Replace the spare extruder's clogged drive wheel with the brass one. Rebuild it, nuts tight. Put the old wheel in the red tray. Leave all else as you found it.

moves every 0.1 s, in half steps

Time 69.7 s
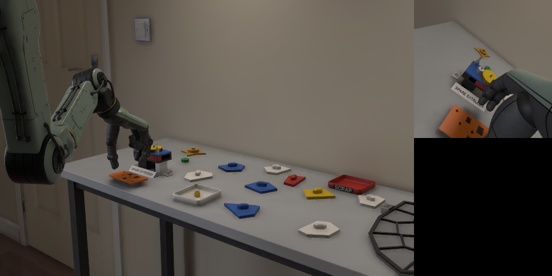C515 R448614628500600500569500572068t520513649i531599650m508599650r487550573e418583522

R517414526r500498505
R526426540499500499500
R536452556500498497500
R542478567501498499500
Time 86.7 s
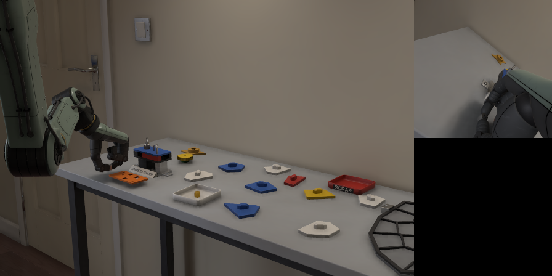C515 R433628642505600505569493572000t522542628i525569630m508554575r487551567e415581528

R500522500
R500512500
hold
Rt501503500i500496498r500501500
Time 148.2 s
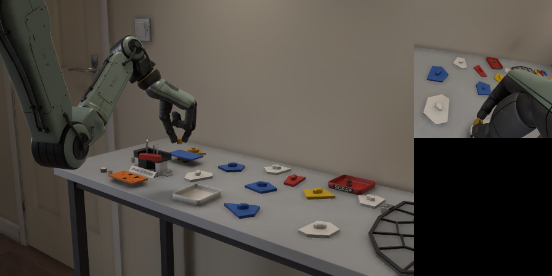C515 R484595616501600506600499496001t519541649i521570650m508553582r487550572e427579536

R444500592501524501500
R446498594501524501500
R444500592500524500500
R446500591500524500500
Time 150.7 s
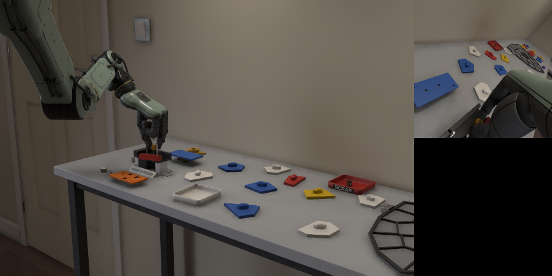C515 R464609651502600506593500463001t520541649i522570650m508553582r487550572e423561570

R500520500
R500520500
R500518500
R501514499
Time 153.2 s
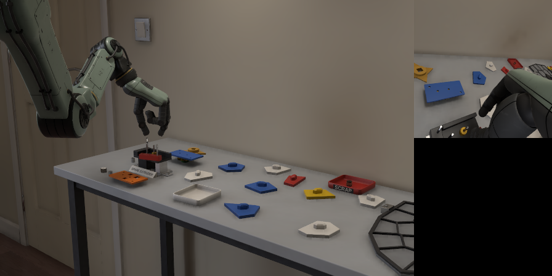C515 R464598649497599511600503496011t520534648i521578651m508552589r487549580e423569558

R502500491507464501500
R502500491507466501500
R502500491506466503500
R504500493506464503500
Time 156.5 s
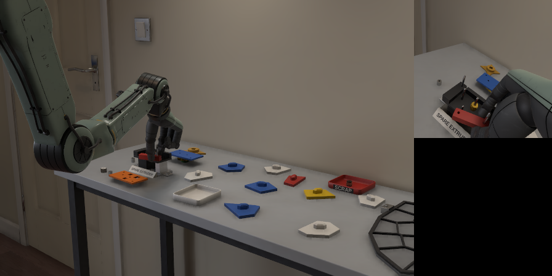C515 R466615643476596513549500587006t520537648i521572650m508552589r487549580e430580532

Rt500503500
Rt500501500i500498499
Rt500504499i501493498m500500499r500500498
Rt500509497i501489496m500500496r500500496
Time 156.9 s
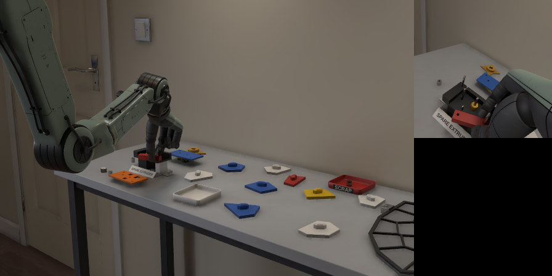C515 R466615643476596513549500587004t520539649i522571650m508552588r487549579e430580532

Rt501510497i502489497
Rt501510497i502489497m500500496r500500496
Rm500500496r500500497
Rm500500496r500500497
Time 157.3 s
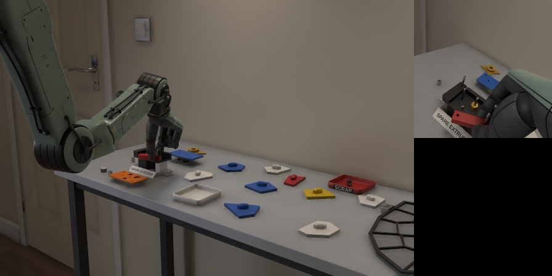C515 R466615643476596513549500587003t520539648i522570650m508552583r487549574e430580532

R500498500m500500496r500501497
R500490500
R499482499m500500496r500501497
R499482499
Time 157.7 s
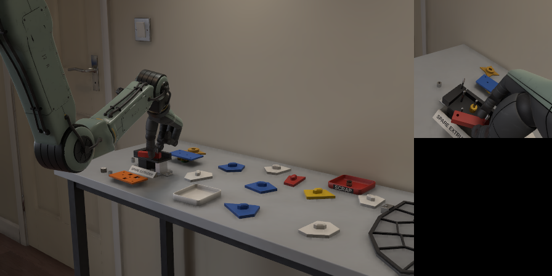C515 R466612643476596513549500587003t520539648i522570650m508552578r487550570e430580532

R500486500500502500500m500501497r500501497
R500490500500512500500
R500496500500520500500
R500498500500526500500
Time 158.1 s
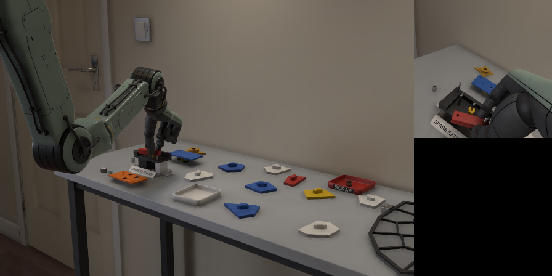C515 R466611643478596516558500582003t520539648i522570650m508553577r487551568e429580532

R500500500500532500500
R500500500500534500500
R500500500500532500500
R500500500500524500500
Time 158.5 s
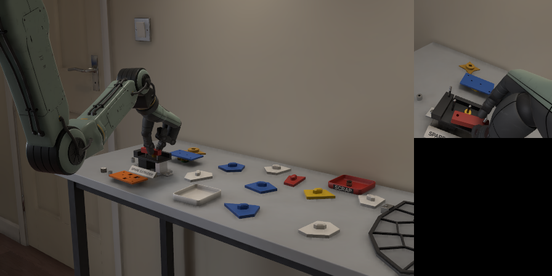C515 R466611643482596521576500565003t520539648i522570650m508553576r487551568e426581531

R500500500500516500500
hold
hold
R500502500499502499500
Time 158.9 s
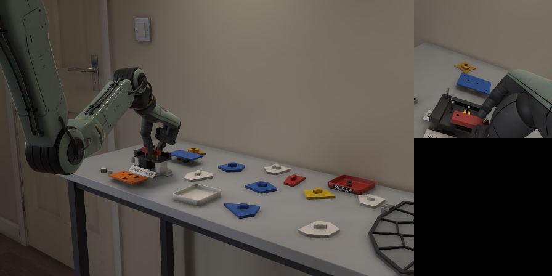C515 R466611643483596522579500561003t520539648i522570650m508553576r487551568e425581531

R500502500499506499500
R500504500500504500500
R500508500
R500508500
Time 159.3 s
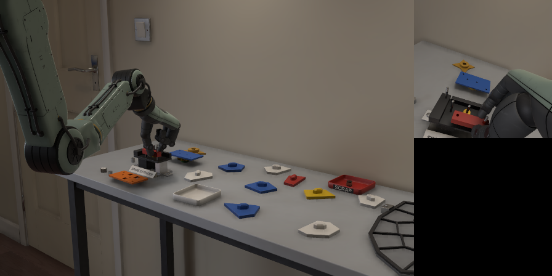C515 R466612643484596522581500559003t520539648i522570650m508553576r487551568e425581531

R500508500t502510497m500501499r500501499
R500512500
R500514500
hold
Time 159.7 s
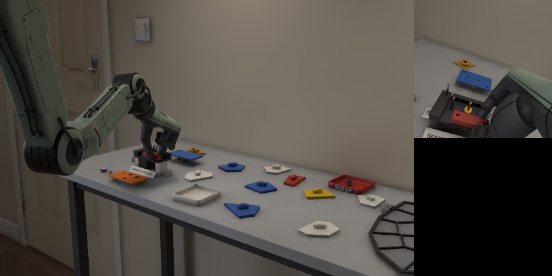C515 R466615643484596522581500559004t520539648i522570650m508554576r487552567e425581531

hold
R500500500
hold
Rt502508498i501492497
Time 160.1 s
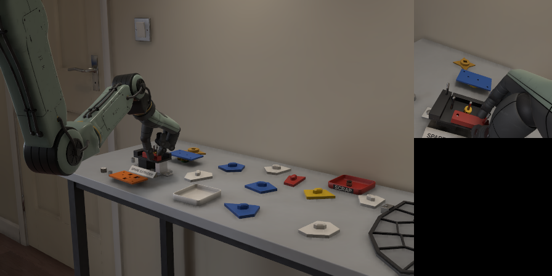C515 R466615643484596522581500559004t520539648i522570650m508554576r487552567e425581531

Rt500503499i500497499
Rt500499500i500501500
hold
Rt500499500i500501500
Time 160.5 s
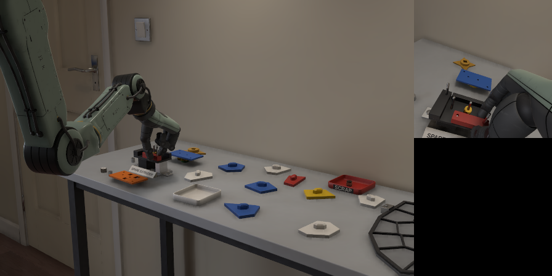C515 R466615643484596522581500559007t520537648i522572650m508554576r487552567e425581531

Ri500501500
R500498500t500497500i499503500
R500486500t500496500i499504500
R500472500i499504500m500499502r500499502
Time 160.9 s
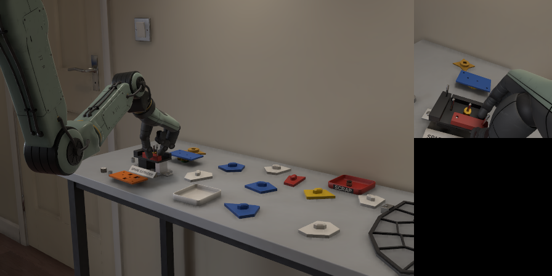C515 R466612643484596522581500559011t520534648i521575650m508554576r487552567e425581531

R500454500i499504500m500500502r500498506
R500440500t500501500m500499508
R500442500m500499505r500499506
R500454500m499499509r500499506
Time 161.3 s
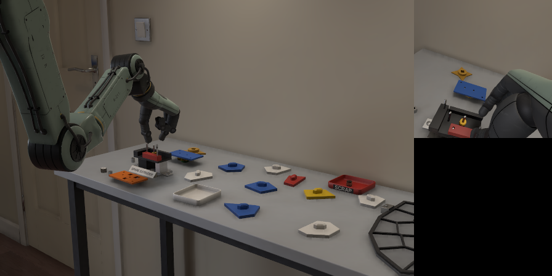C515 R466600643484596522581500559012t520534648i521578650m508553582r487550574e426580534

R500476500r500499506
Rm500500506r500499504
R500500500
Rm500500502
Rt500499501
Rt499495501i500507501m499500505
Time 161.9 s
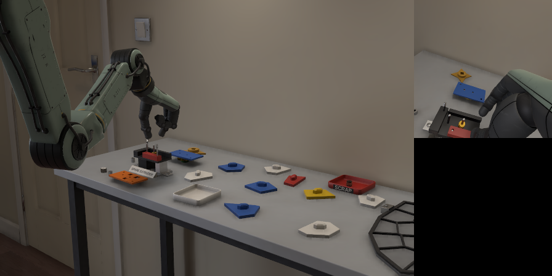C515 R466599643484596522581500559012t520534648i521578650m508552589r487548579e426579535

Rt499481503i501522503m499503524
Rt500465501i504535501m498528549
Rt501460498i509537498m498564553
Rt501471496i507526496m501563534
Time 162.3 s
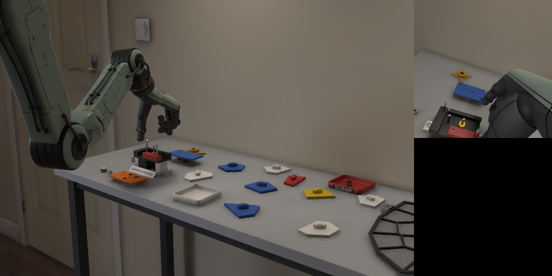C515 R466599643484596522581500559074t519502651i525613652m506578639r487548579e426579535

Ri506513497m503546510
Rm502520500
hold
Rt500499500m500503500
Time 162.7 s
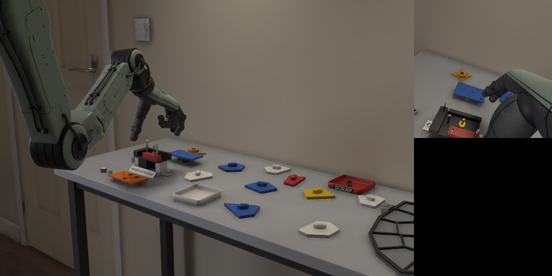C515 R466599643484596522581500559115t520488647i530624650m508625650r487548579e426579535

hold
hold
R505490510t500507501i500499500m500498500
R513480522497498497500t500510501i500495500m500495500
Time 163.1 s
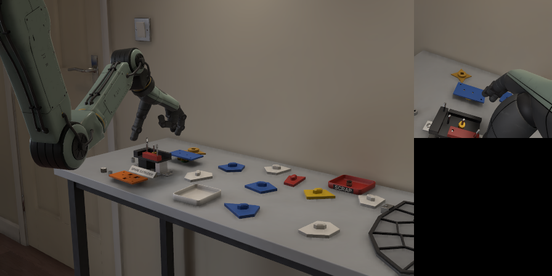C515 R467598644484596522581500559115t520488648i530623650m508625650r487548579e427579536

R524480543493494493500t500512501i500493500m500491500
R533488562488490489500t500511500i501493499m500490500
R542494576487488488500t500511500i501494498m500489500
R547498582487488488500t499511500i500494499m500489500
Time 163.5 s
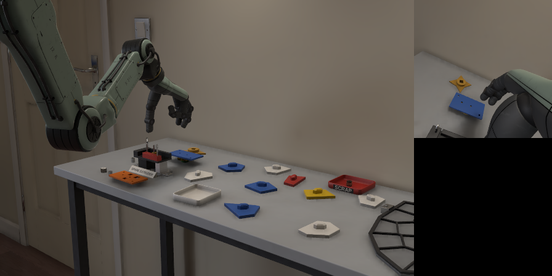C515 R474595656489599513576500564090t520504649i531612650m508614650r487548579e433572551

R544504580488488487500i500493500m500489500
R539510573486488485500t500506500i500491500m500489500
R530528559489490488500t500504500i500490500m500495500
R522544544495494490500i500495500m500496500
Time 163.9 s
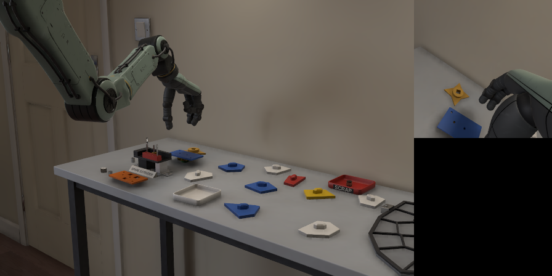C515 R484598672497600501570501571070t519512649i531602650m508601650r487548579e438560567

R513548525498496493500t501500500i500499500m500499500
R505538510t501508500i500497500m500494500r500500499
R501522501t500499500i500499500m501500500r500500501
R501510499500500500500t500509499i500494500m500495499r500500499
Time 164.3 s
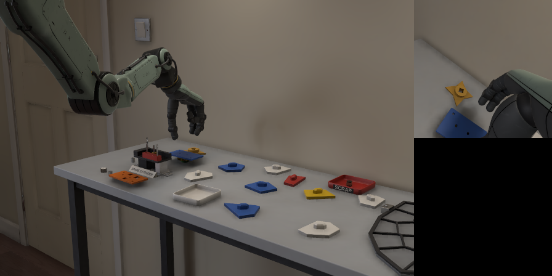C515 R486606675500600500569500572063t520516649i531599650m508598650r487548579e439558569

R500502500t499497500i501500500m500501500r500500501
Ri500501500m500501500
R500502500i500502500
R500514500
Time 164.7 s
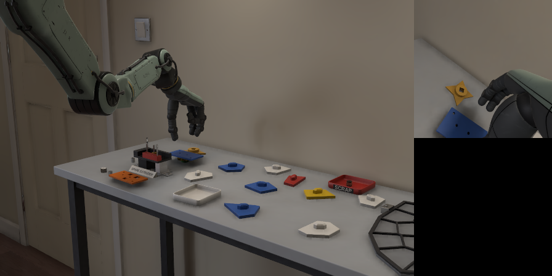C515 R486607675500600500569500572065t519515649i531598650m508598650r487548580e439558570

R501530499
R500544497500498500500
R500548500
R500542500501500499500
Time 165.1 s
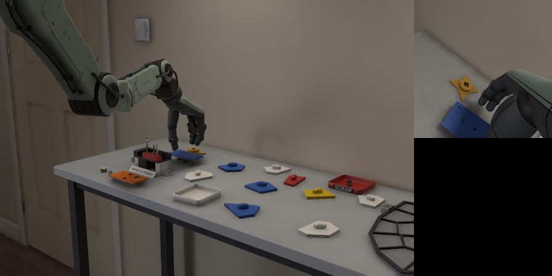C515 R486614675500600500568501573065t519514649i531598650m508599650r487548580e439558569

R500532500
R499528499
R500524500
R500514500
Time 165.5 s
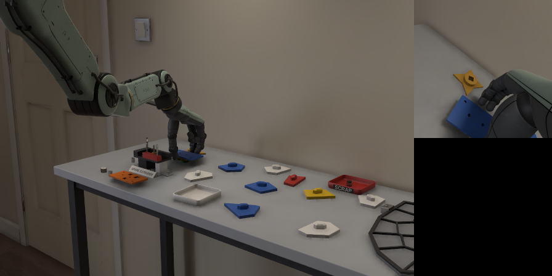C515 R486622675500600500569500573065t519514649i531598650m508599650r487548580e439558569

hold
hold
R501500501t500502500i500499500m500499500
R503500503t500506500i500495500m500495500
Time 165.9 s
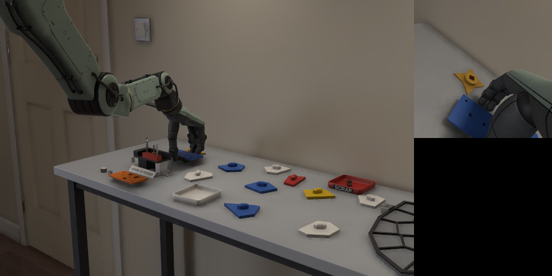C515 R486623675500600500569500573065t519514649i531598650m508599650r487548580e439558569

hold
Ri500495500m500495500
Rt500504500i500495500m500495500
Ri500495500m500495500
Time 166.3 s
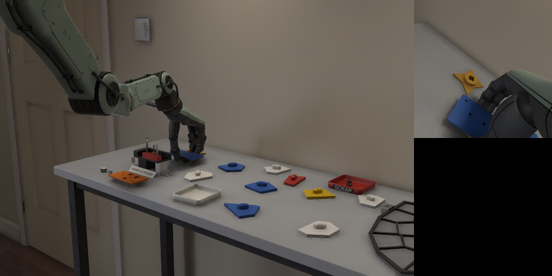C515 R486623675500600500569500573054t519519649i531592650m508592650r487548580e439558569

Rt501500500i500499500m500500501
Rt501504500i500499500m500499500r500500499
Rt501509499i499498500m500498499r500500496
Rt500511498i499496499m500496498
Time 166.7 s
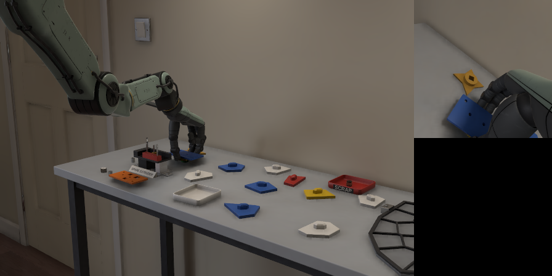C515 R486623675500600500569500573053t520520649i531592650m508592650r487549577e439558569

Rr500500496
Rt500510499i500493499m500494499r500500497
Rr500500497
Rr500500497
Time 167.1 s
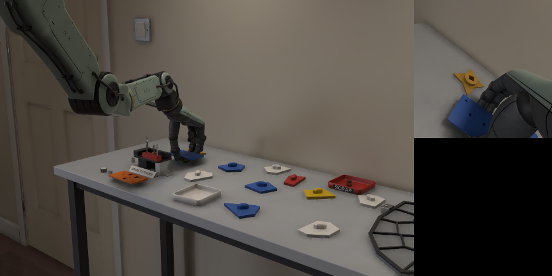C515 R486623675500600500569500573052t519520649i531591650m508591650r487549573e439558569

R500496500r500501497
R500482500
R499464499t501511498r500501497
R496436496
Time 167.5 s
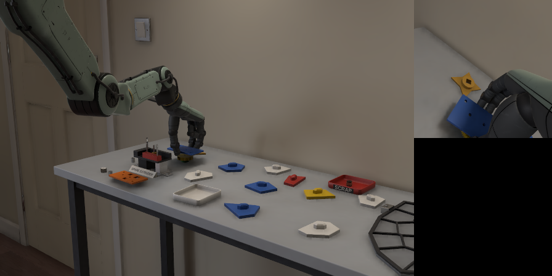C515 R486617675500600500569500573052t519520649i531591650m508591650r487550570e439558569

R493414493
R482406481r500501498
R470412468
R454438453
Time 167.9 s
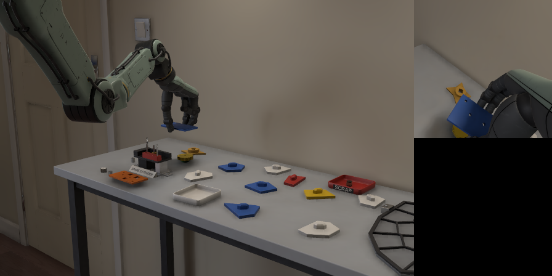C515 R481597670501600501569499573052t519520648i531591650m508591650r487551568e437561566

R440468441
R428492430499500499500
R430508429
R445526445
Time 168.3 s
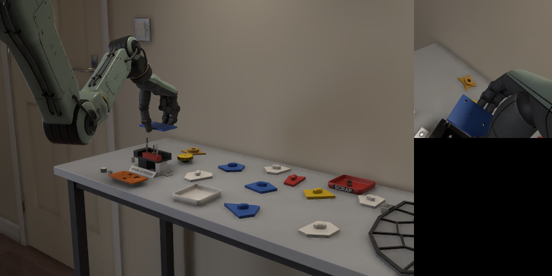C515 R466596656502600502569498573052t519520648i531591650m508591650r487551567e428571554

R466538466
R485540484
R496532496
R500516500
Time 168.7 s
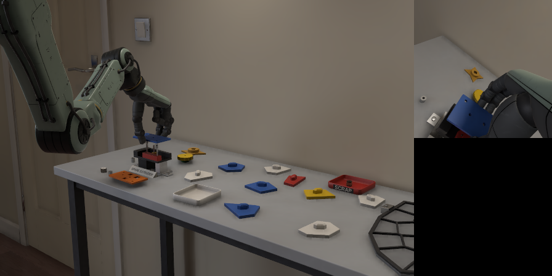C515 R463603653501600501569499573052t519520648i531591650m508591650r487551567e426574548

R500504500
hold
hold
R500504500
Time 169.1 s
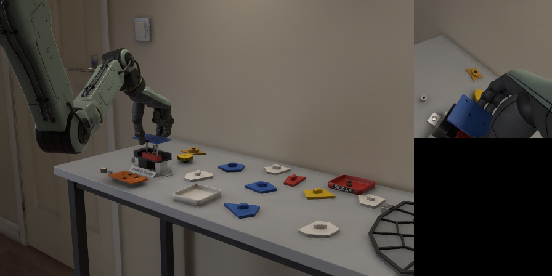C515 R463604653501600500569499573052t519520648i531591650m508591650r487551567e426574548

R501508501
R501508501
R500506500
R500504500
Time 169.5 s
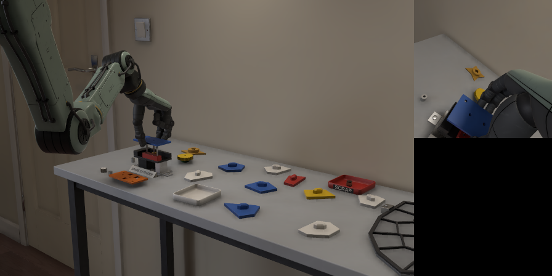C515 R463606653501600500569499573052t519520648i531591650m508591650r487551567e426575548

R500504500
R500504500
hold
hold
hold
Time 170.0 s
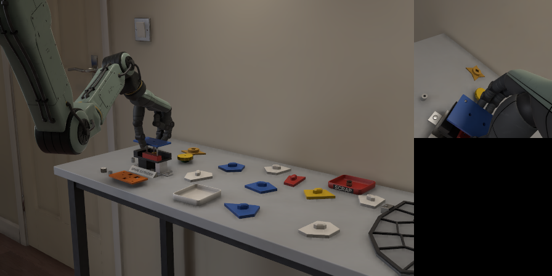C515 R463606653501600500569499573052t519520648i531591650m508591650r487551567e426575548

R500508500
R500518500
R499524499
R500524500
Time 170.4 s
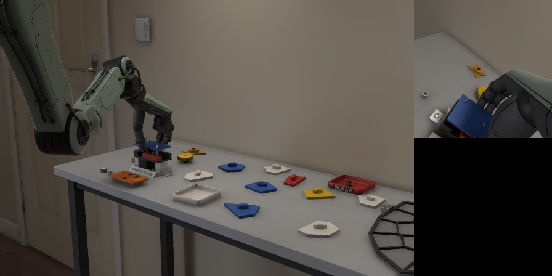C515 R463610653501600500569499573052t519520648i531591650m508591650r487551567e425575547

R500520500
R501516499
R501510499
hold
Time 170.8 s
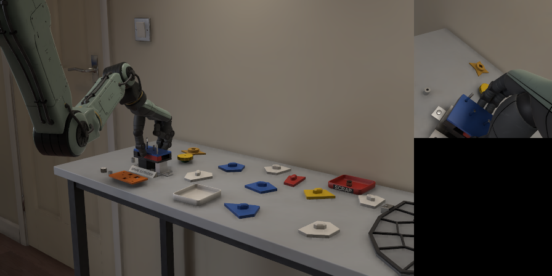C515 R463613653501600500569499573051t519520648i531591650m508591650r487551567e425575546

hold
Rt501508499i500496499m500496499r500501500
Rt500503500i500499500m500499500
Rt500499500i500501500m500501500r500499500
Rr500499500
Rt500499500i500501500m500501500
R500498500t500499500i500501500m500501500
R500488500t500497500i500503500m500503500
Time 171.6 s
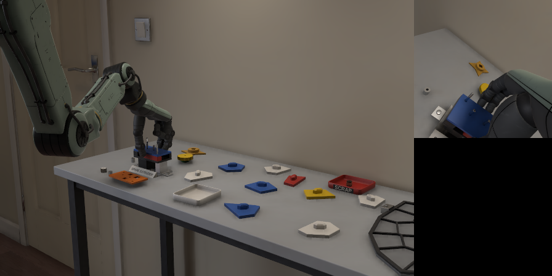C515 R463613653501600500569499573056t519518648i531593650m509593650r487550567e425575546

R499472501t500494500i500507500m500507500r500499503
R499456501r500499506
R500446500r500499506
R500446500r500499507
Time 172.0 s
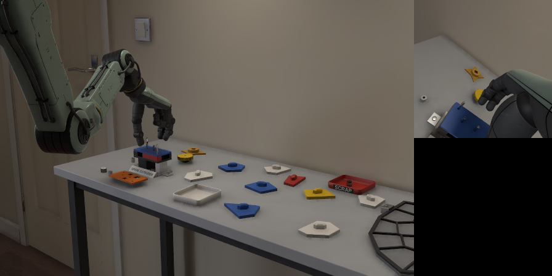C515 R463603653501600501569499573068t519513648i531599650m509600650r487549573e426574548

R500456500r500499506
R500476500r500499505
Rr500500503
R500500500
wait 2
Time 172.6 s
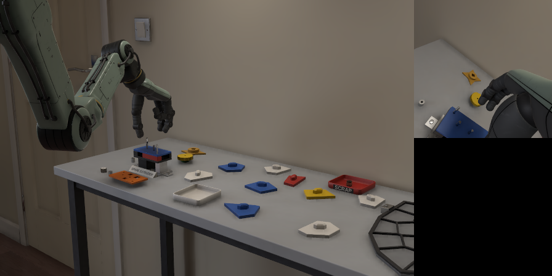C515 R463598653501600500569499573068t519512648i531600650m509600650r487548580e426573550

Rt500497501i498504501m499494498
Rt500490501i495513501m498478487
Rt500481500i493520500m498461467
Rt500479499i492520498m500461453
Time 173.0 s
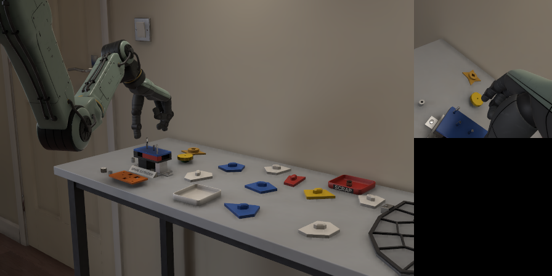C515 R463598653501600500569499573075t519498649i525617651m507567627r487548580e426573550

Rt500485498i493512497m501477456
Ri497505498m501493474
Ri498502499m501498489
Rm500499496
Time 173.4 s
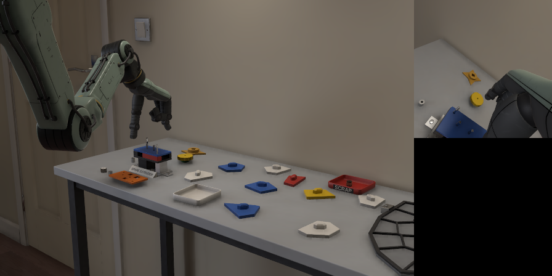C515 R463598653501600500569499573081t519488648i521622649m508553592r487548580e426573550

Rt500499500
hold
hold
R489498498t500502501i499498501
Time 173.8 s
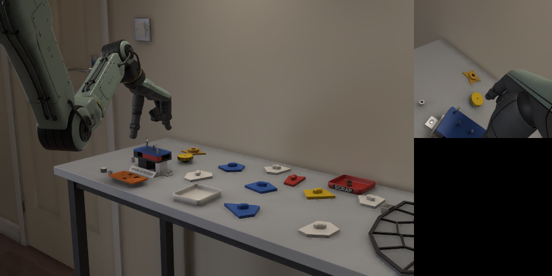C515 R463599653501600500569499573082t519487647i520623649m508552590r487548580e426573550

R476496497500502500500t500505502i499494501
R466496496501508499500t500508501i500491501
R457498497501514499500t500510501i500490500
R447498496501520499500t500510500i500490499
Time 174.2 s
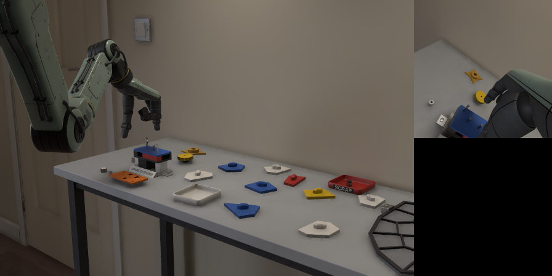C515 R454598652502600501574498567067t519496649i519611650m508552590r487548580e423574549

R439498496501526499500i500490500
R429500495501528499500t500505499i500490497
R422502494500526497500t500503498i500489491
R432506495500526497500t500506500i501490486
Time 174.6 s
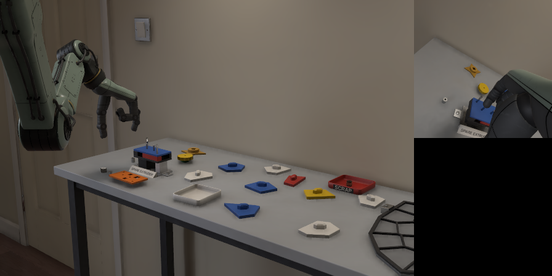C515 R440598652504600502585496552053t519503649i519598646m508552590r487548580e415574551

R445514496501526499500t500508499i502491484
R455528497501522499500t500509495i502491489
R462542498501518499500t501511488i502491495
R473554497500516500500t502511482i501490499
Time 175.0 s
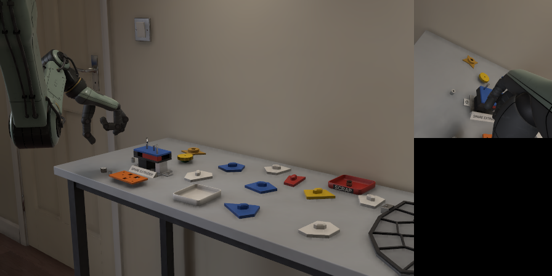C515 R428606651506600502594493535033t521517641i522585631m508552590r487548580e409573553

R481558497500514500500t502510485i501495500
R490546499500510500500t501510491i500496500
R497532500500506500500t500510497
R500516500t500508499i500499500
